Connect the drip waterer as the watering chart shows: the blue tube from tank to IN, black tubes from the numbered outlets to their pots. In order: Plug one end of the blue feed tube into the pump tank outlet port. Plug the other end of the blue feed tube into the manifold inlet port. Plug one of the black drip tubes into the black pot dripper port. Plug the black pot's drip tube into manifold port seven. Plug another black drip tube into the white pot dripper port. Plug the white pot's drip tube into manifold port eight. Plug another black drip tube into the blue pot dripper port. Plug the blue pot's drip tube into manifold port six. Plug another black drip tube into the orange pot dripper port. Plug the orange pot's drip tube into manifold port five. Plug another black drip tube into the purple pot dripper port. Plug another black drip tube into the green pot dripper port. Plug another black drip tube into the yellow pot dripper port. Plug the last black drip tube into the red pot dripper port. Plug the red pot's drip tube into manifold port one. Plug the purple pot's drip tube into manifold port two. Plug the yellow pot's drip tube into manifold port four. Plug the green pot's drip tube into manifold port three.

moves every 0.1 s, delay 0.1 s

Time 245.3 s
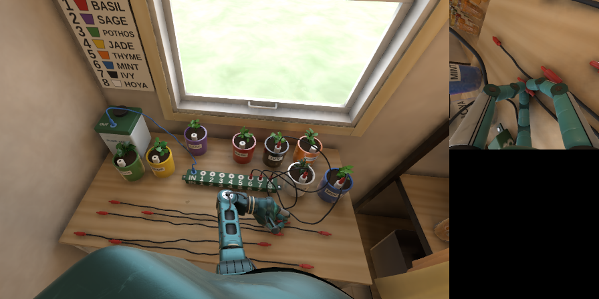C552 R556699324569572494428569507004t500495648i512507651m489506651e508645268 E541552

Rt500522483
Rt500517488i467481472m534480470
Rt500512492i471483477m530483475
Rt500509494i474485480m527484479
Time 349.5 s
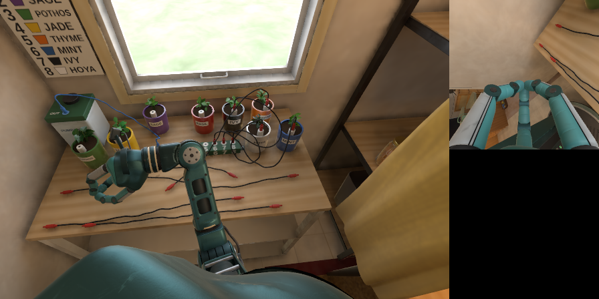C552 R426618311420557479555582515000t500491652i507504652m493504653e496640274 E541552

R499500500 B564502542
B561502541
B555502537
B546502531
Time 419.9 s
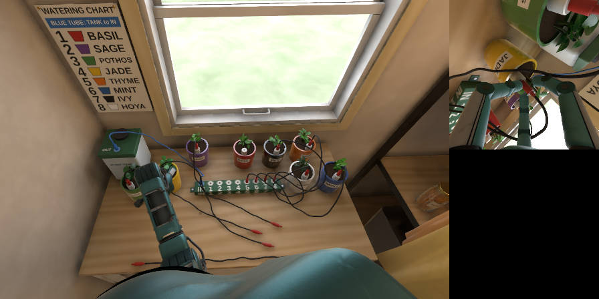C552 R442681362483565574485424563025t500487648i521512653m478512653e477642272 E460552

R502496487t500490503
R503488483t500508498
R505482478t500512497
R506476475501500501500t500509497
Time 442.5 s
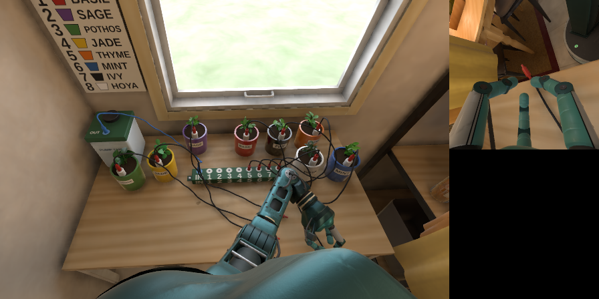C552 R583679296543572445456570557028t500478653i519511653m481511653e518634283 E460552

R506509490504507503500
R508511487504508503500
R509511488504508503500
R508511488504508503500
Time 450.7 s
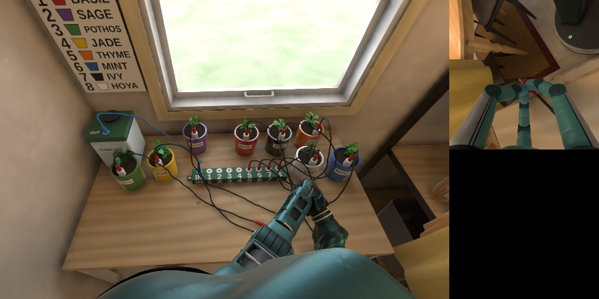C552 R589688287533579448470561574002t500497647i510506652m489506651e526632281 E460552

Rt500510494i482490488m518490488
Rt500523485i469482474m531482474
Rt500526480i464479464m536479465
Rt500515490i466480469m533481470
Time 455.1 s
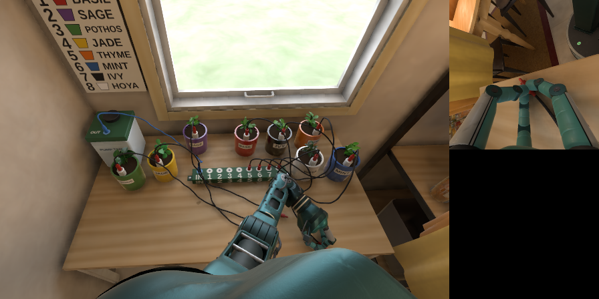C552 R584688300547571448453570554000t500500645i510506651m490506651e520631288 E460552

Rt500494503i491495495m509495495
Rt500494504i492496496m507496496
Rt500494504i493496497
Rt500495503i494496497m506497497
R501501501500500500500
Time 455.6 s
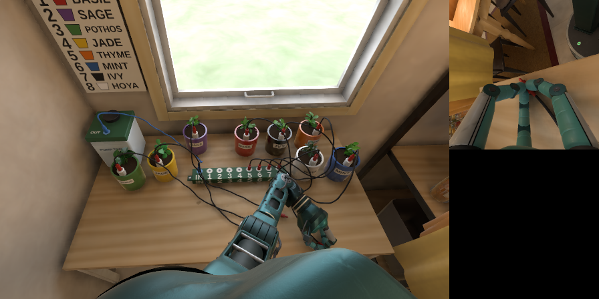C552 R584688299547571448453570554003t500494649i510506651m490506651e520631288 E460552

Rt500499500
hold
hold
hold
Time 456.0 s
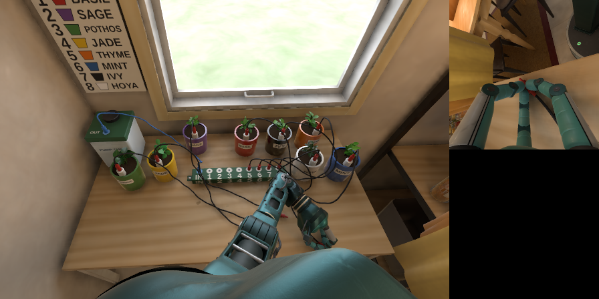C552 R583688299547571447453570554005t500492650i510506651m490506651e519631287 E460552

hold
Ri494497497m505497497
Rt500499500
hold
hold
Ri495497497
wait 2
Rm505497498
hold
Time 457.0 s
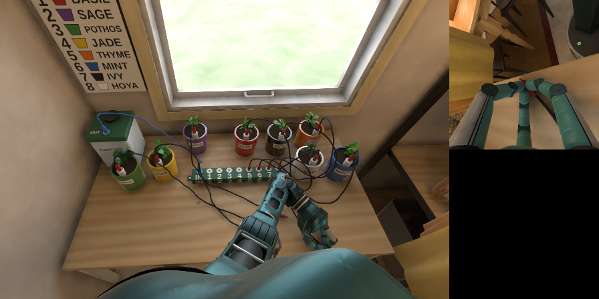C552 R584688299547571447453570554006t500491650i511506651m490506651e519631287 E460552

hold
hold
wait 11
R500504499500500501500
R500507499
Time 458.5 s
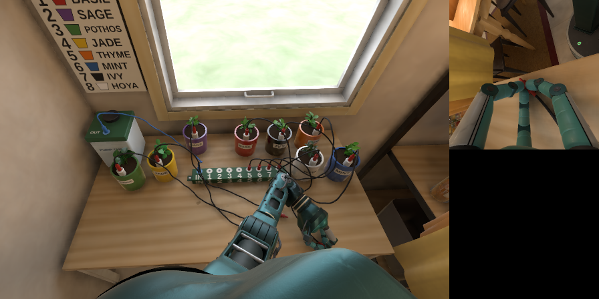C552 R584688299547571447453570554006t500491650i511506651m490506651e519631287 E460552

R500508499501500501500
R499509499i495497498
hold
R500509499
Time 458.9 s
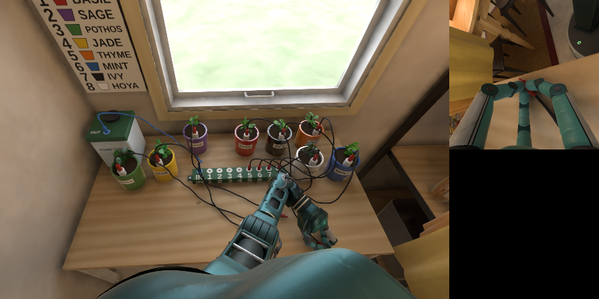C552 R584688300547571448453570554005t500491650i510506651m490506651e520630288 E460552

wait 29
Rt500499501i496498499m503498499
Rt500498501i497498499m502499499
Ri498499500m501499500
Rt500498501i499499500m501500500
Rt500498501
Rm500500501
hold
Ri500500501
hold
hold
hold
hold
hold
Rm499500501
hold
hold
hold
hold
hold
hold
hold
hold
hold
hold
hold
hold
hold
hold
hold
hold
hold
hold
hold
hold
hold
Rt500501501
Rt500501500
hold
Rt500501500
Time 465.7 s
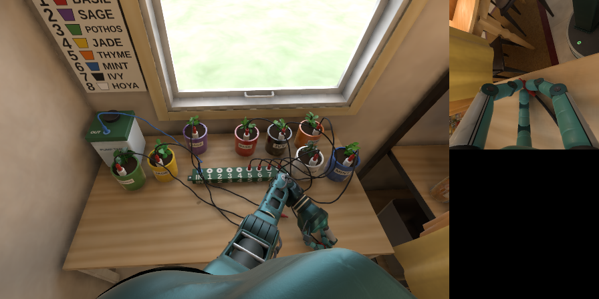C552 R584688300547572448453570554007t500489652i511506651m490506651e520630288 E460552

Rt500501500
hold
Rt500501500
hold
hold
hold
Rt500501500i501500500m499500500
hold
Rt500501500
Rt500501500i501500500m499500500
R499508499t500501500
Rt500501500
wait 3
Rt500510494i491495495m509495495
Rt500522486i477487484m523487484
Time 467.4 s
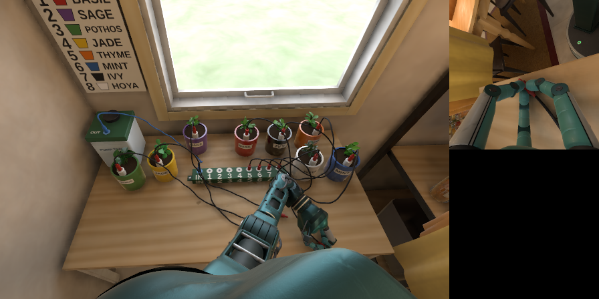C552 R584689300547572448453570554005t500492652i511506649m490506649e520630288 E460552

Rt500529477i467481470m533481470
Rt500526480i467481471
hold
Ri467481470
R499507499
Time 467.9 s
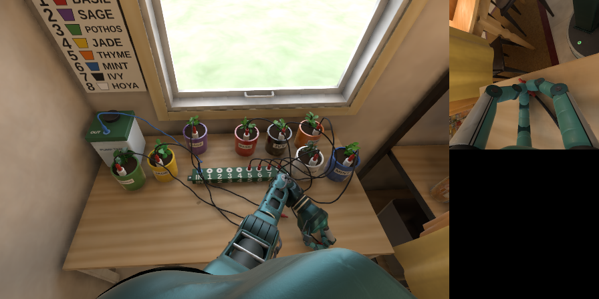C552 R584688300547571448454570554001t500498648i511506650m490506650e520630288 E460552

R499506499
hold
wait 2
Rt500494503
Rt500491505
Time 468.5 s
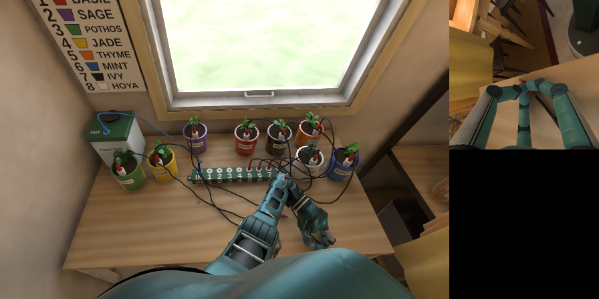C552 R584688300547572448453570554000t500499647i511506650m490506650e520631288 E460552

Rt500488506
Rt500491505
Rt500499500
Rt500506497
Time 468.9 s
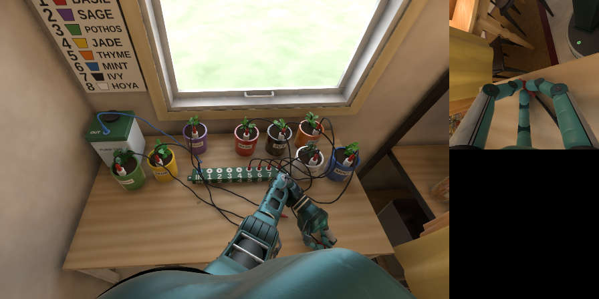C552 R584688300547572448453570554008t500487653i511506650m490506650e520631288 E460552

hold
hold
hold
R500504498e500498500
R500498498e500492500
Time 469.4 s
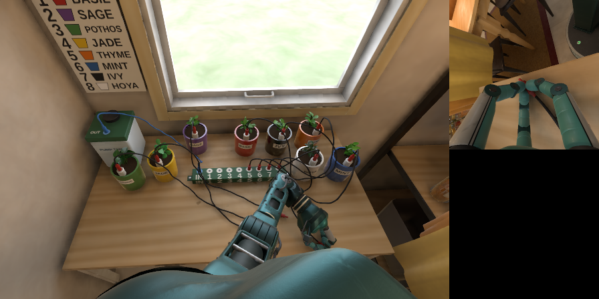C552 R584688300547572448453570554004t500493650i511506650m490506650e520631288 E460552

R500491499e500486500
R500487499e500484500
R499491499t500504498e500489500
Rt500507496
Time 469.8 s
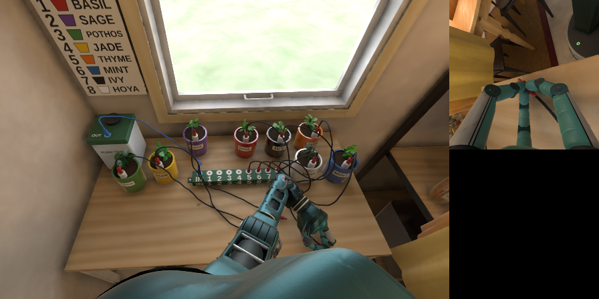C552 R583690299546572448452569554004t500494650i510506650m490506650e519631287 E460552

Rt500509495
Rt500510494
Rt500510494
Rt500510493
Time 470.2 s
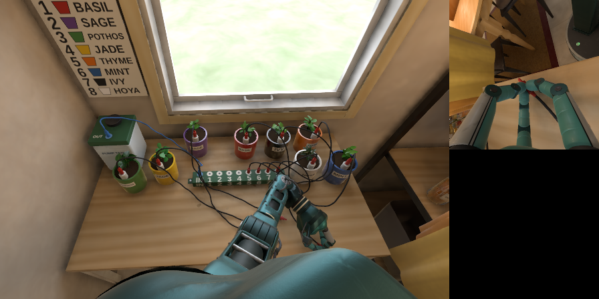C552 R583690299546572448452569554002t500496649i510506650m490506650e519631287 E460552

hold
hold
hold
hold
Rt500492501
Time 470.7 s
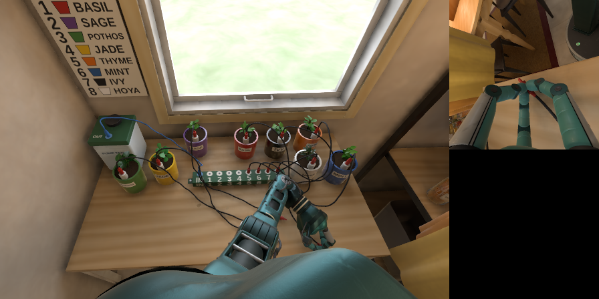C552 R583690299546572448452569554002t500497648i511506650m490506650e519631287 E460552

Rt500485502
hold
Rt500496501
Rt500504500
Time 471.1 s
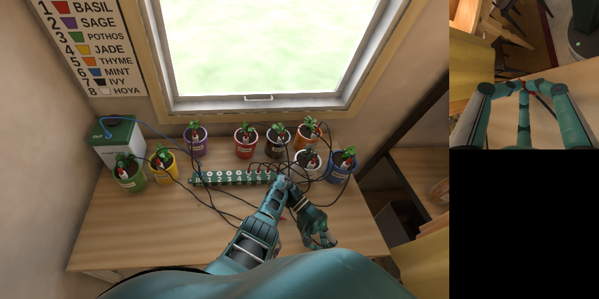C552 R583690299546572448452569554010t500485649i511506650m490506650e519631287 E460552

hold
hold
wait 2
Rt500501503
hold
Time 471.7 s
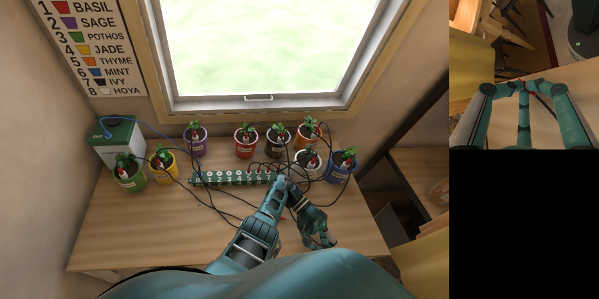C552 R583690299546572448452569554007t500489649i511506650m490506650e519631287 E460552

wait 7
Rt500504499
hold
Rt500504499
Rt500505499
Rt500506498
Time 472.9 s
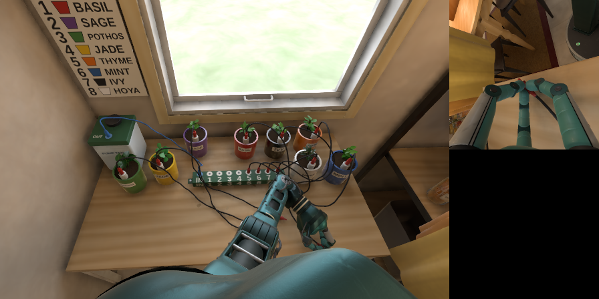C552 R583690299546572448452569554005t500492652i511506650m490506650e519631287 E460552

Rt500507497
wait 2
Rt500501499
Rt500501498
Rt500501497
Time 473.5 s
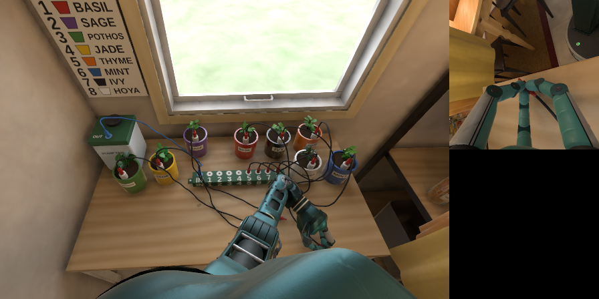C552 R583690299546572448452569554005t500493652i510506650m490506650e519631287 E460552

Rt500503496
Rt500504497
R500499500t500503499
R500495501
R500489501499499501500
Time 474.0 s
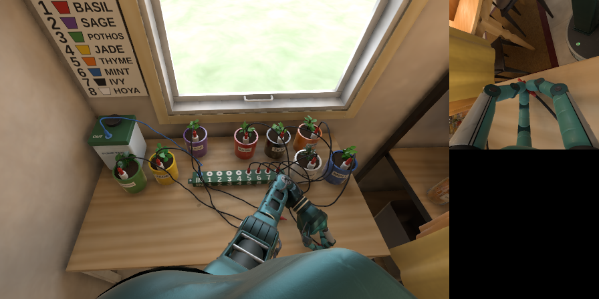C552 R583690299546572448452569554003t500495649i511506650m490506650e519631287 E460552

R499480503497498502500t500498503
R498471507494498504500t500497504
R495463510492496506500t500496505
R492458512491494509500
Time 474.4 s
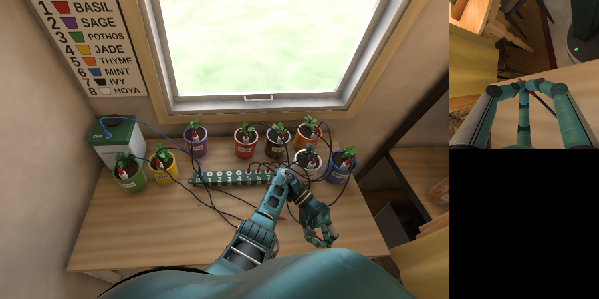C552 R583680301544571445448570549004t500494652i510506650m490506650e518632286 E460552

R488457512492493511500t500497502
R486455514493492512500t500498499
R483455515495489512500
R480456517497487513500
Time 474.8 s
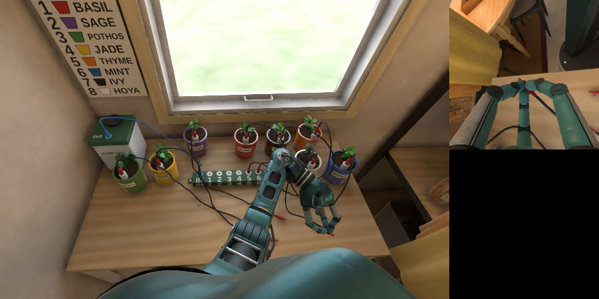C552 R577662306539572443432565535005t500493653i510506650m490506650e515633286 E460552

R475458519499483514500t500502498
R472459522501480514500t500504497
R469463523502477514500t500505497
R467467523504474513500t500505498
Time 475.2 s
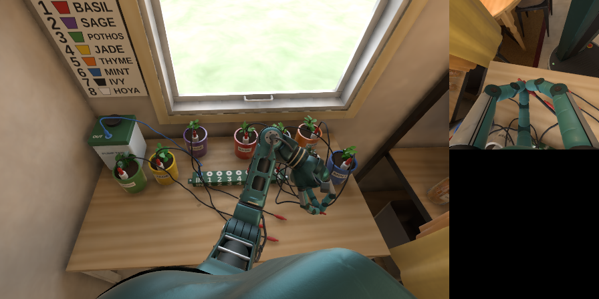C552 R567644315538580453414550515004t500494651i510506650m490506650e510633287 E460552

R465472522505472512500t500504499
R463477522506471511500t500503500
R461483521507471510500
R459488521509472510500
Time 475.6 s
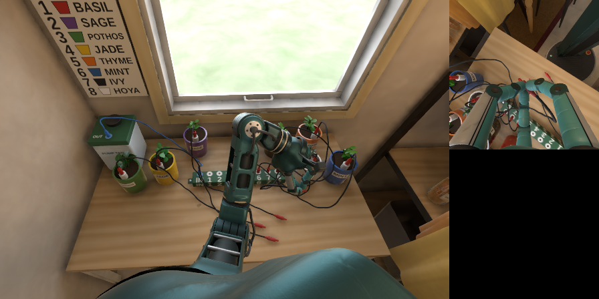C552 R552633325539589476408535481003t500494651i510506650m490506650e504633289 E460552

R456494521510473510500t500499500
R455499522512474512500t500498500
R454505522514479515500
R454509522516484519500t500498500
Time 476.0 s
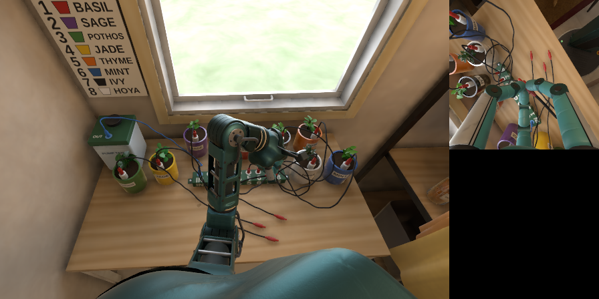C552 R533632335529596504417527451004t500494651i510506650m490506650e498635287 E460552

R457514521516492522500
R461516518516499525500t500499501
R466516515514505527500
R471515512512510528500
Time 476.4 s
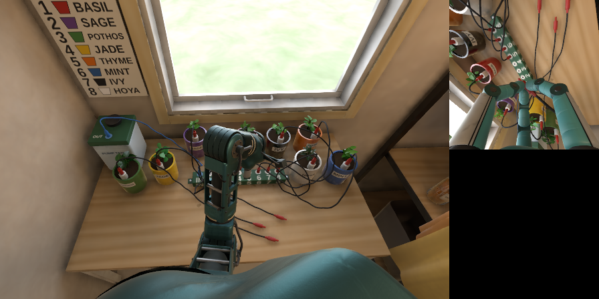C552 R514637344497596527416512447005t500492651i510506650m490506650e497638283 E460552

R476514509509513528500
R479514508507515527500
R482513507505516526500
R484514506503517525500
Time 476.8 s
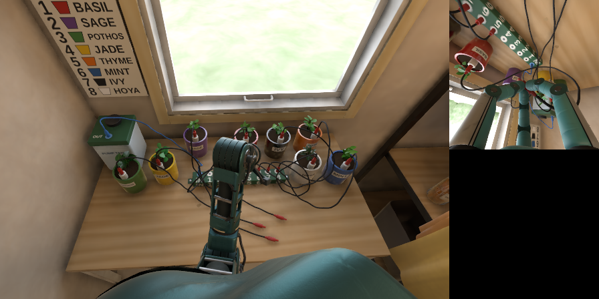C552 R503643349468585543408483464005t500492652i511506650m490506650e499641276 E460552

R487514506501519525500
R489514506500520524500
R491515506498520523500
R493516506497521523500
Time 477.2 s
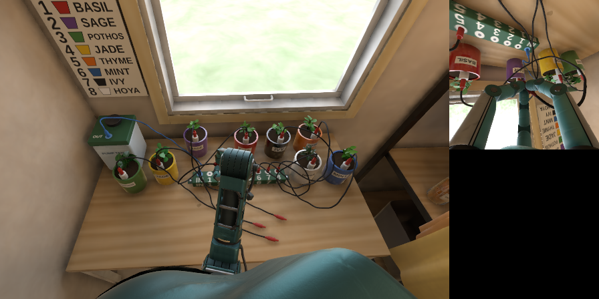C552 R497648352454570555413451488005t500492652i510506650m490506650e499644270 E460552

R495518506495522522500
R495519507494523520500
R496520508492523519500
R496522510491523518500
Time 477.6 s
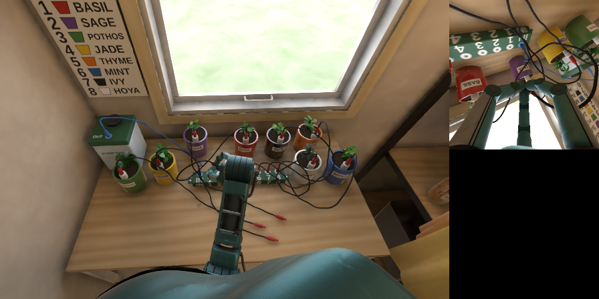C552 R495656355453559565434428518005t500492652i510506650m490506650e499645267 E460552

R495524512490524516500
R492526515488524514500
R489527517488522511500
R486527518488518508500
